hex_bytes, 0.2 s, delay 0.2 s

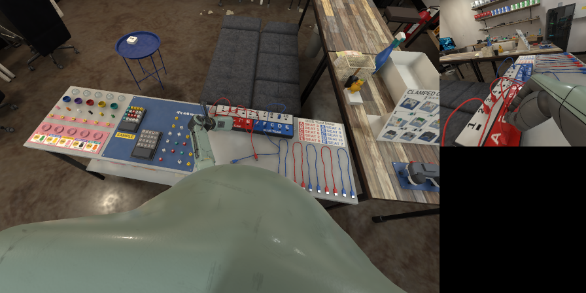R 40 847 636, 12 73 67, 98 0 -18, 0, tips 23 45 148, 22 67 150, 8 53 79, -13 51 70. Base. Camera 921, 0 88 47, 100 0 0

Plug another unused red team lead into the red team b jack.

7FB7FE801800800800FFF8008008008017EF8028008007E77F98007F2800800800
